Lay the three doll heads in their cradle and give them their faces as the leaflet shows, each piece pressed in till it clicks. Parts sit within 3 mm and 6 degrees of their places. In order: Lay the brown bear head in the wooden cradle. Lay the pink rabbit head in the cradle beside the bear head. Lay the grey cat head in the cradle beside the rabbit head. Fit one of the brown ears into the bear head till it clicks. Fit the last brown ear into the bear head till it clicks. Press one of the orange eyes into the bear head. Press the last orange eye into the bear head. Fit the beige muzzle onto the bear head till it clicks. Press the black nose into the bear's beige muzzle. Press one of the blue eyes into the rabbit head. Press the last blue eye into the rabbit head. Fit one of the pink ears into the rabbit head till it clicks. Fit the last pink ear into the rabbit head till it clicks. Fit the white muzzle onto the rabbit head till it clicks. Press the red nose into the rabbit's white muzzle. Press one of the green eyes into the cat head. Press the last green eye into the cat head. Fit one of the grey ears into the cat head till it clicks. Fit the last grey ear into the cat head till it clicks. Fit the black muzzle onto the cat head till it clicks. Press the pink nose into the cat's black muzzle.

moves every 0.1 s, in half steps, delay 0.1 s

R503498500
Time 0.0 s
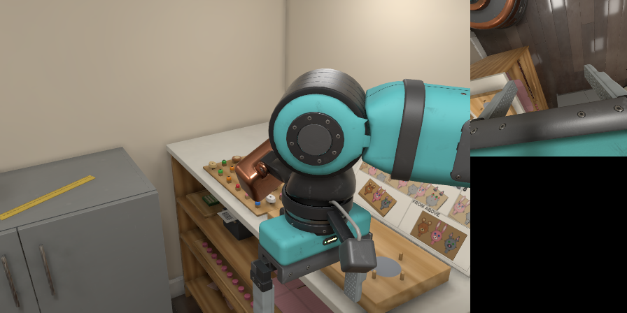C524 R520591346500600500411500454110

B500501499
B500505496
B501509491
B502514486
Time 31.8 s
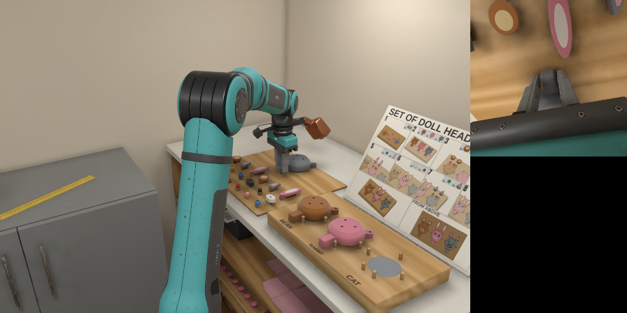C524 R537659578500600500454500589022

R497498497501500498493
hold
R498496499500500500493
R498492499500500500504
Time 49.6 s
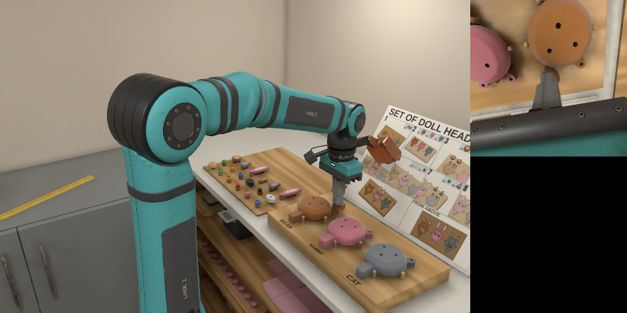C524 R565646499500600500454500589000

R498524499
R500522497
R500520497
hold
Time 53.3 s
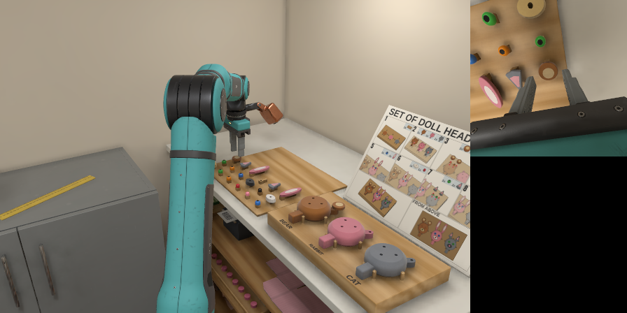C524 R501653602500600500454500589044

R498506499
R500516497500498500500
R500524497
R500524497
R498516499
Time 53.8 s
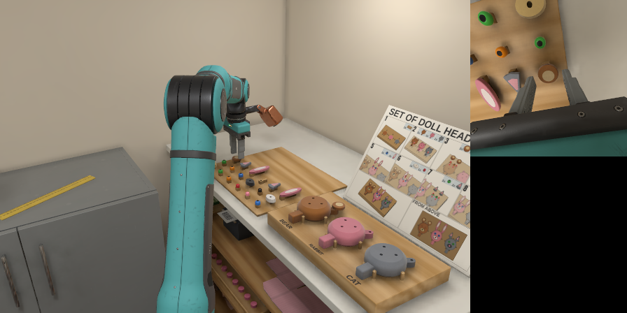C524 R501656601500600500453500588044

hold
hold
hold
R500496497501500498493
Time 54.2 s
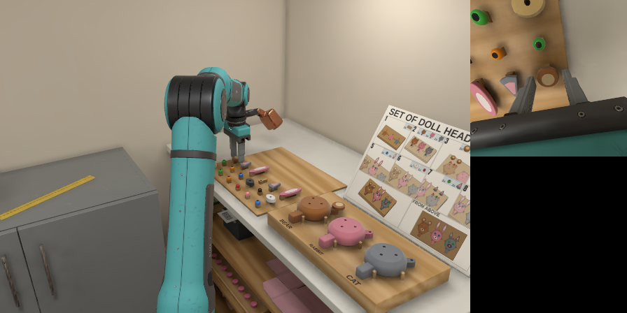C524 R501658602500600500453500588044

hold
R498496499500500500493
hold
R498498499500500500493
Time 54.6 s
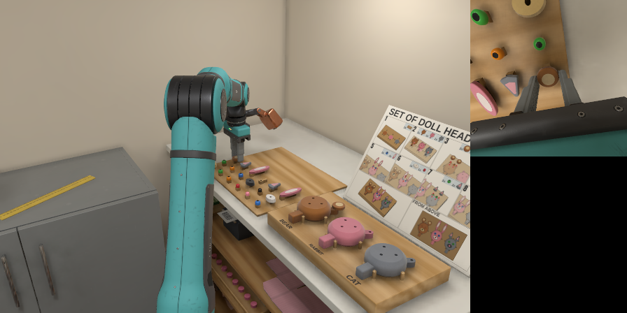C524 R501658602500600500453500588033

hold
R498494496500500500493
R500486497500500500504
R500474497
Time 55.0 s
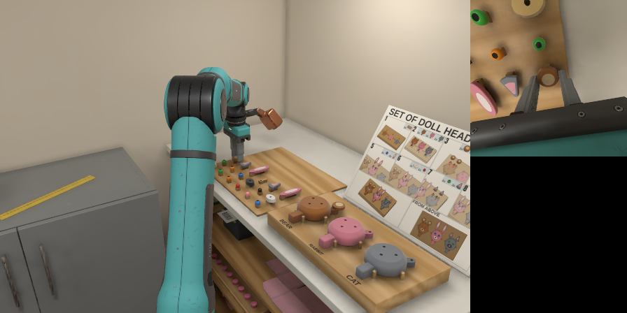C524 R501658601500600500453500588032

R498462499
R501452493
R516454472
R536460444
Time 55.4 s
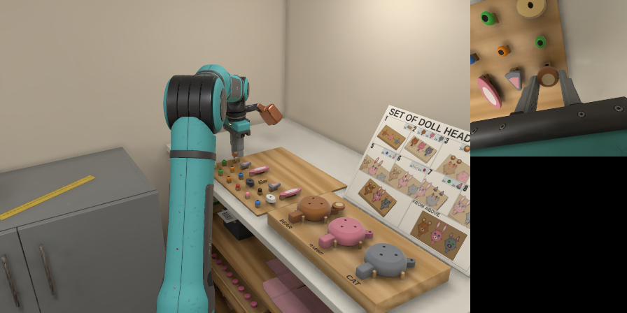C524 R501652601500600500453500588033

R556472416
R568480400
R574484390
R575486385
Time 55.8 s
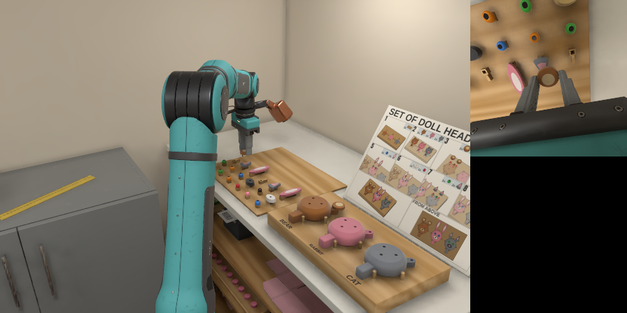C524 R511647586500600500453500588033

R575486385
R574486387
R575486388
R575486388
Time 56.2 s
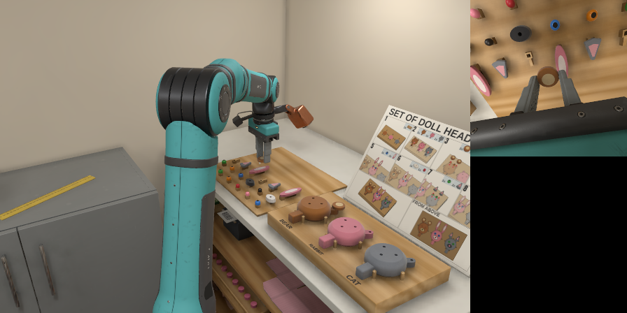C524 R525645566500600500453500588033

R575486388
R575486385
R575486385
R577486387
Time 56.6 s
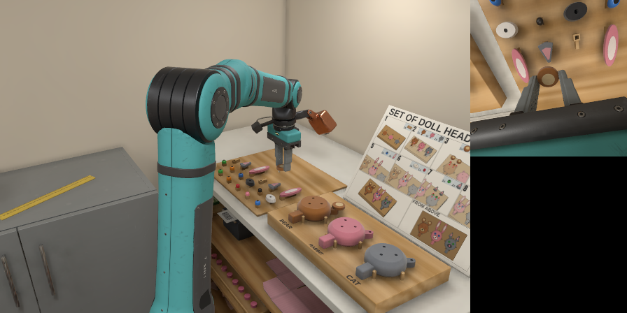C524 R539643546500600500453500588033

R575486388498498499500
R575486388
R573488391
R568490397
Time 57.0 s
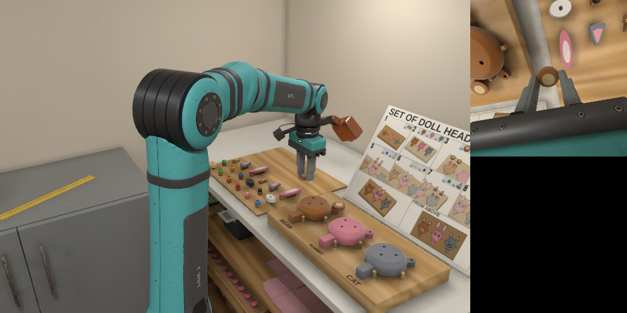C524 R552641526500600500452500588033

R550504424
R531514452
R513514479
R504506493
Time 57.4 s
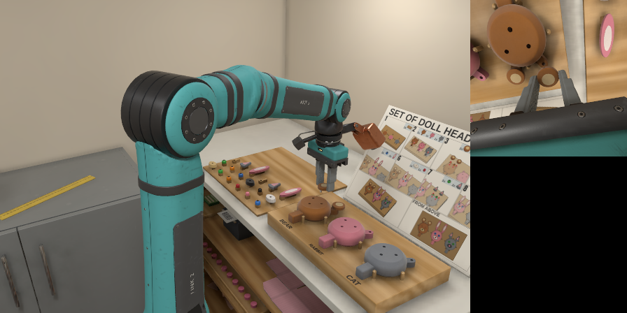C524 R561643513500600500452500588033

hold
hold
R498508499
R497518500
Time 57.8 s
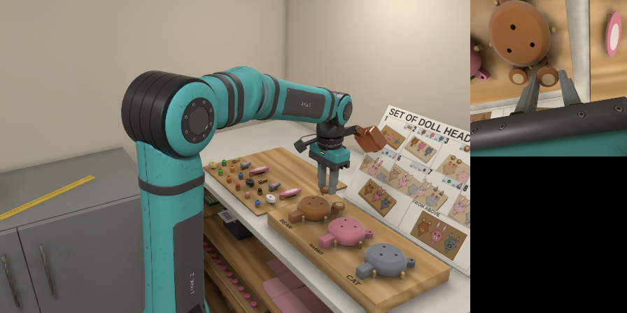C524 R561644513500600500452500588033

R497522500
R497520500
R497514497
R498512496
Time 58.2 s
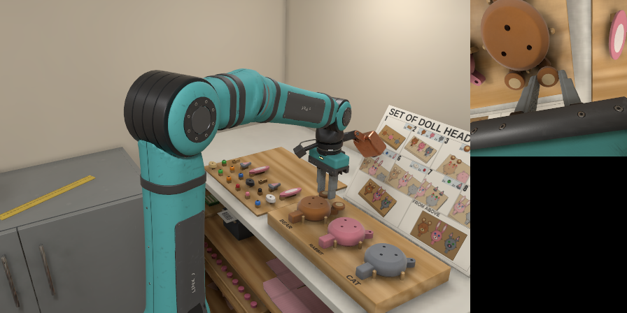C524 R561648513500600499452501588033

hold
hold
R500498497
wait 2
R500498497500500500510
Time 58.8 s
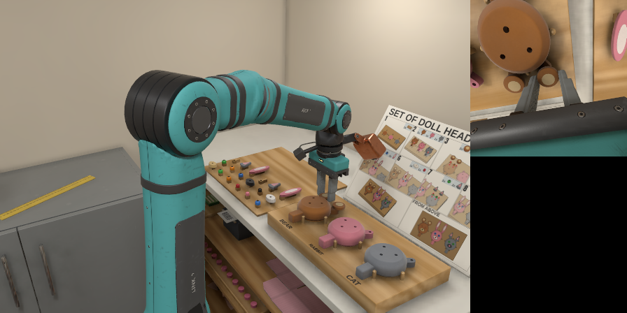C524 R561649513500600500452500588033

R500498497501500498506
hold
hold
R498488499
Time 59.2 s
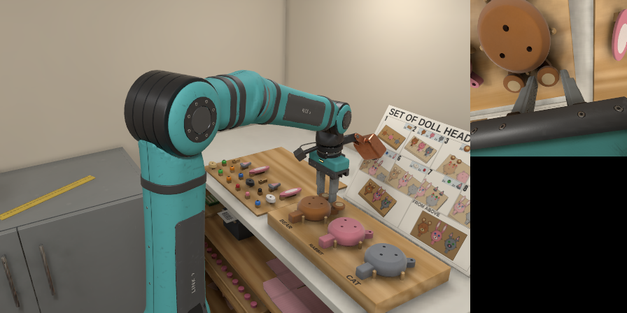C524 R561649513500600500452500588039

R498474499
R493470496
R485480493
R482494493
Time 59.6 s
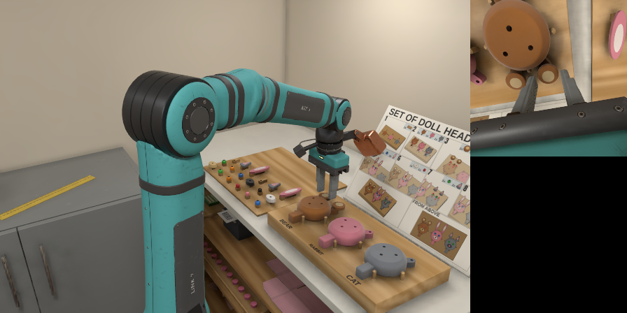C524 R560645513501600500452500588039

R487498494
hold
hold
R500498497500500500493
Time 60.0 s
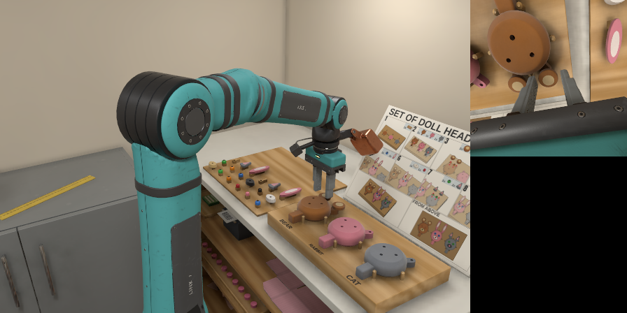C524 R558645512501600500452500588039

hold
R500498497500500500493
hold
R500496497500500500493
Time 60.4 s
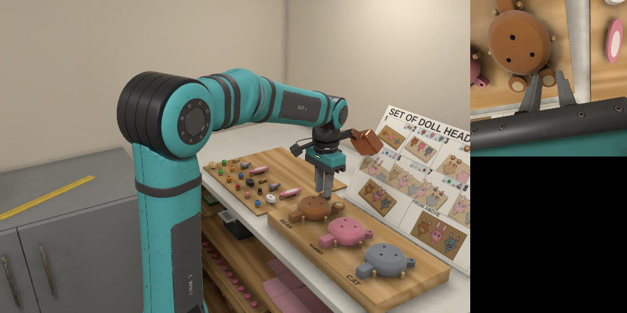C524 R558645512501600500452500588024

hold
R498498499500500500493
hold
R498498499500500500497
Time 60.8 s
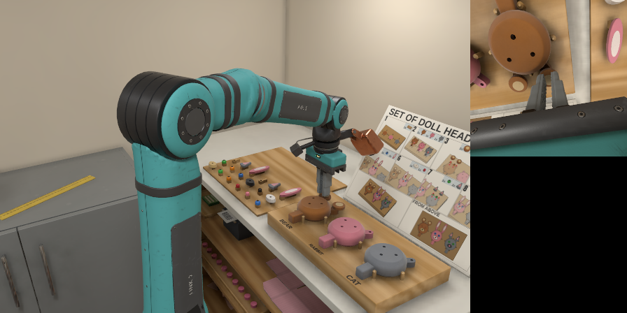C524 R558645512500600500452500588010

hold
R500496497500500500497
hold
R497504497
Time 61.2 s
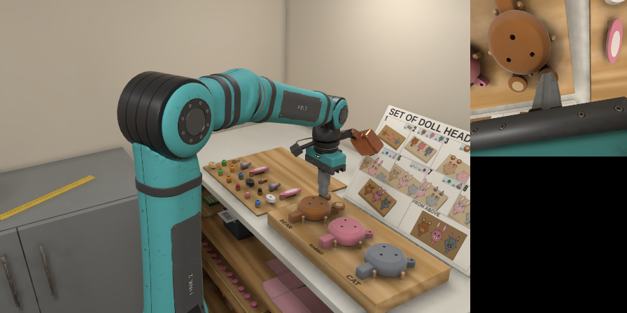C524 R558645512500600500452500588000

R497514497
R498522499
R500524497
R500522497
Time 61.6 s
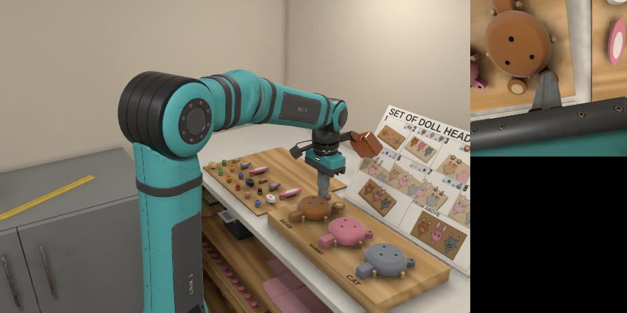C524 R558647512500600500452500588000

hold
hold
R498510496
R498498496
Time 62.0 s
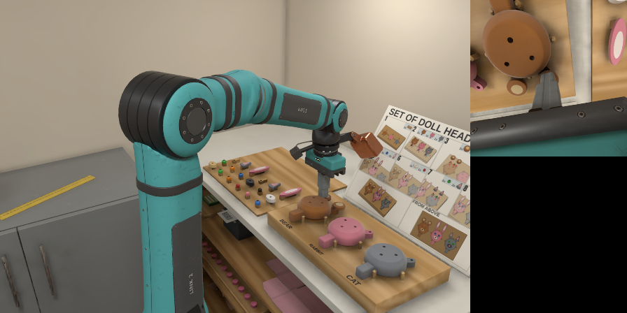C524 R558648512500600500452500588000

R498482496
R494464500
R474458517
R447464536502500501526
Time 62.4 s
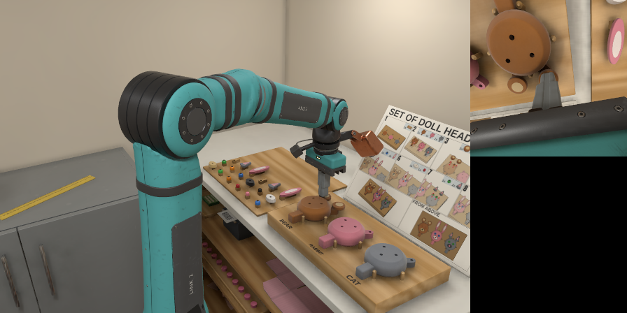C524 R558644512500600500452500588000

R421482558
R405498571
R395510579500500500500
R393516582
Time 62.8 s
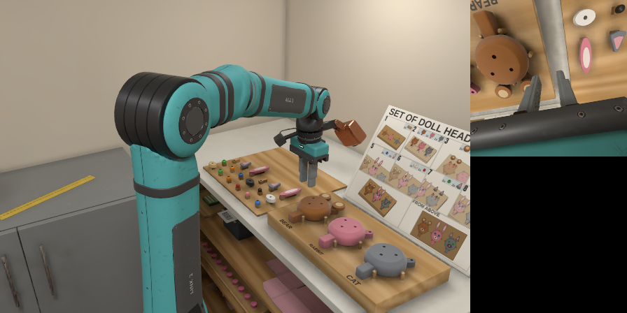C524 R544642523500600500452500588026

R393516582
R393518582
R393518582502502501500
R393518582
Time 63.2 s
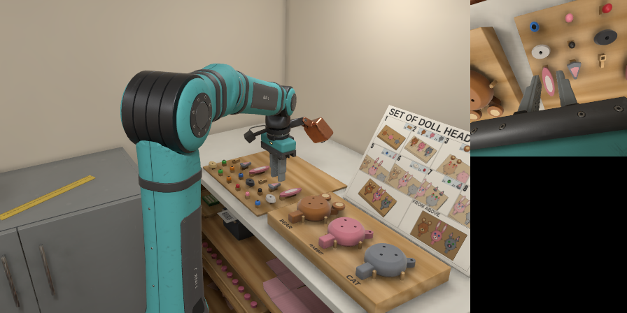C524 R525645538501600499452501588026

R391516580
R394516580
R395516579
R402518574
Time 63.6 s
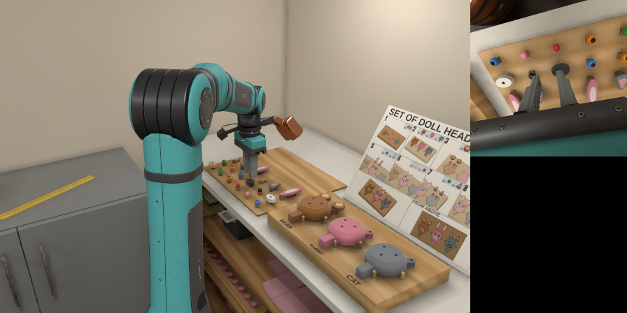C524 R506648553501600500453501588026

R426520555
R452520535
R478514516
R490506505
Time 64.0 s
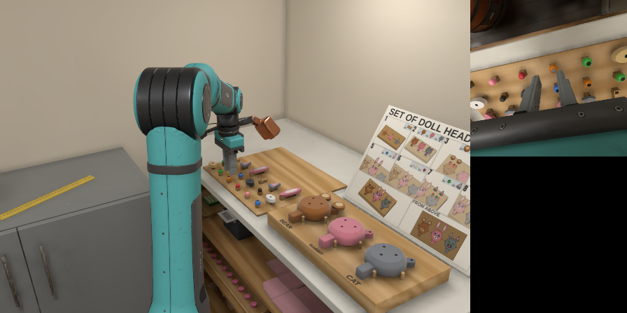C524 R493652563500600500453501588026

hold
hold
R498506499
R498516499
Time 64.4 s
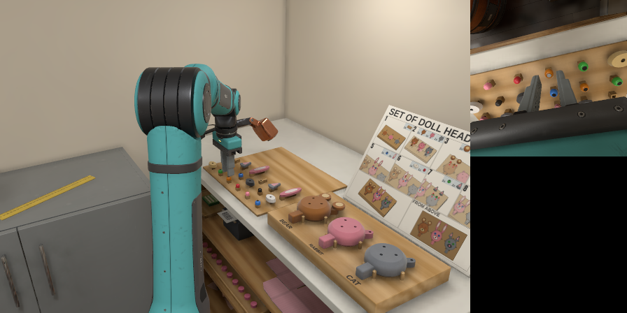C524 R493653563500600500453500588026

R498524499500502500500
R500524497
R500516497
hold
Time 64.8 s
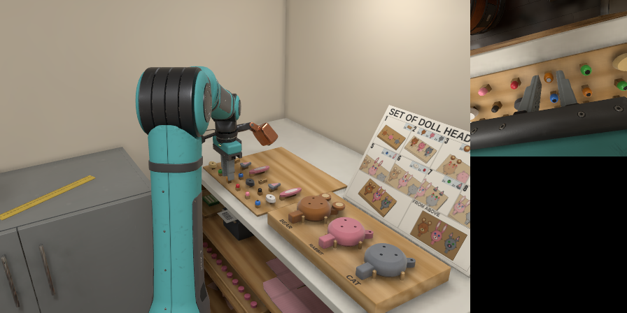C524 R493658563500600500454500589026

hold
hold
R498496499500500500493
hold
hold
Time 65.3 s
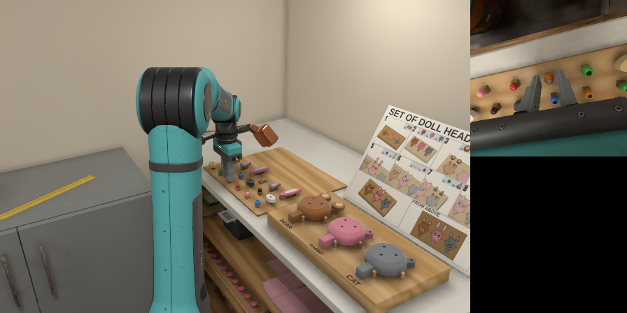C524 R493658563500600500454500589019

R500498497500500500493
hold
R500498497500500500494
hold
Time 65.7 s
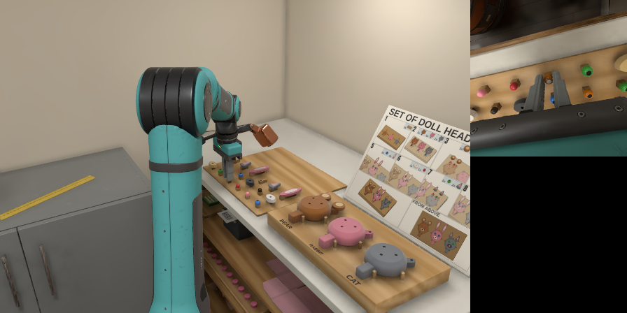C524 R493658563500600500454500589015

hold
R498496499
R498488499
R498476499
R500462497
R502452494
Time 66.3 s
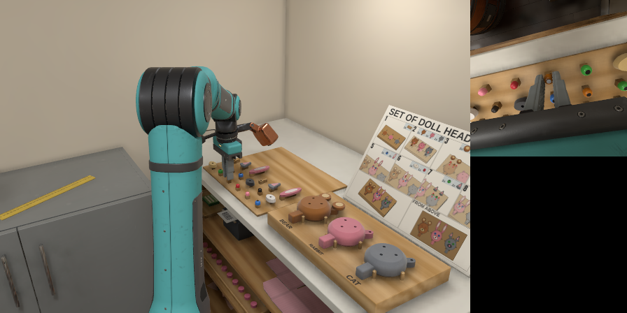C524 R493656563500600500454500589014

R520452477
R539458455
R563466430
R576474415
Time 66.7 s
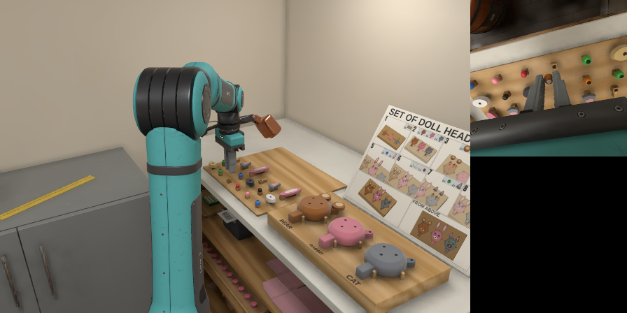C524 R497648558500600500454500589014

R584476406501498498500
R586478403
R586478403
R585480404
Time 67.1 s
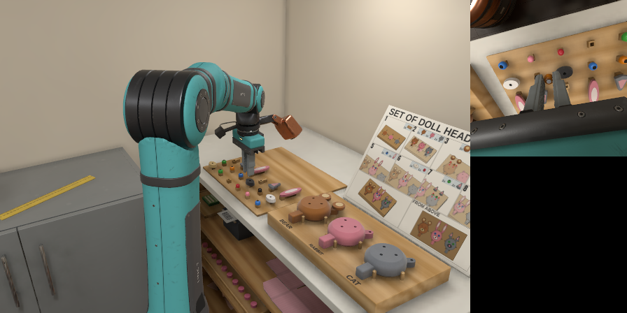C524 R513644542499600501453499588014

R585480404
R587480406498498499500
R588478404
R588478404
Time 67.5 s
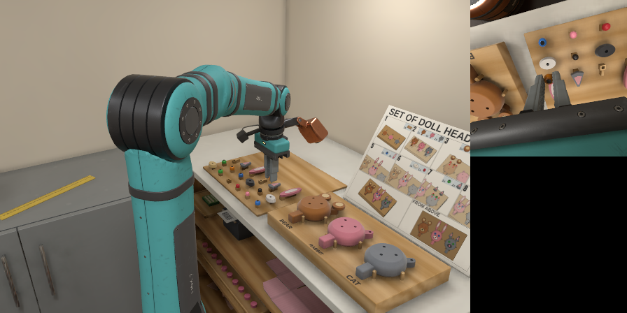C524 R528641525499600501452499588014

R586478403
R585480404
R584482406
R579486415498498499500
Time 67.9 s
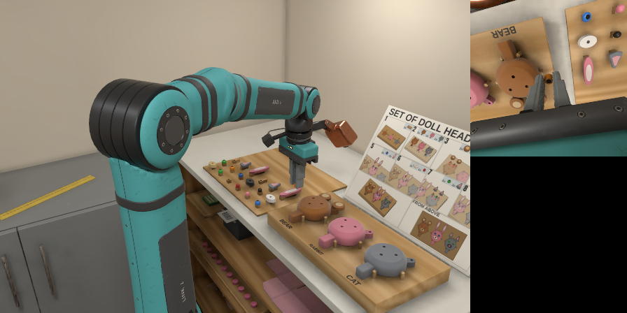C524 R544637508499600501452499588014

R559496435
R538504456
R520506477
hold
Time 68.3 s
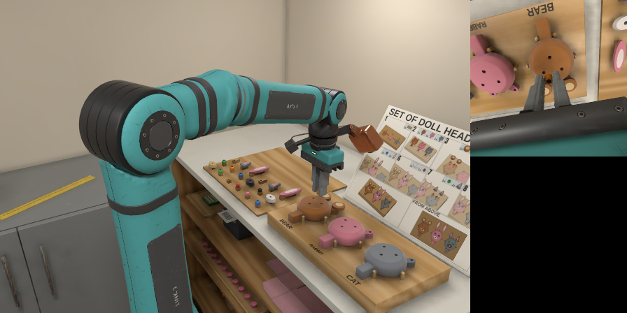C524 R554637497499600500452499588014

hold
R498498499
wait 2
R498498499
hold
R497498500
hold
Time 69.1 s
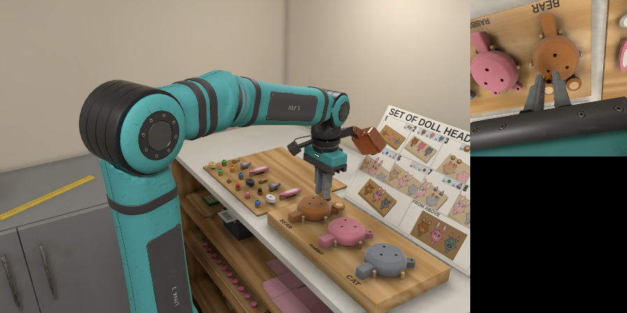C524 R554638497500600500452500587014

hold
hold
R498508496
R497516495
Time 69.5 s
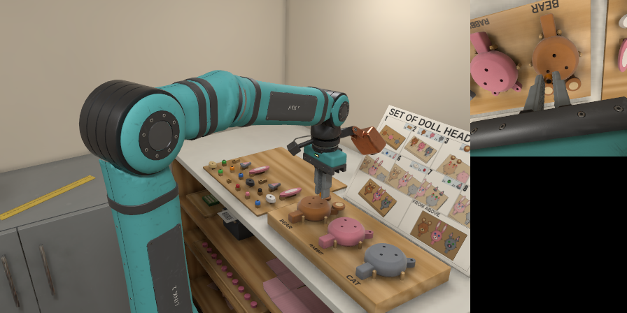C524 R554638497500600500452500587014

R497522495
R498522496501502498500
R498520499
R498520499
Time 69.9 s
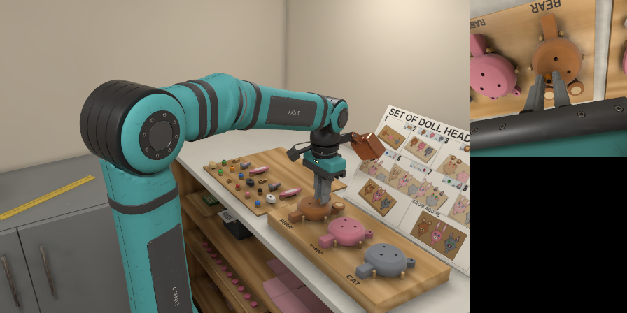C524 R554642496500600500452500588014

R498516499
R498518499
hold
R500514497
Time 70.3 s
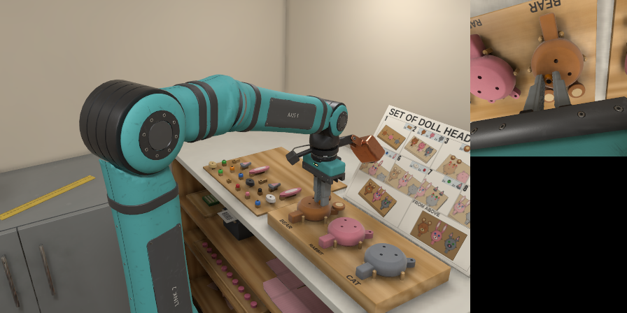C524 R554643496500600501452500588015

R500506497
R500500497
hold
hold
R500500497498500499510
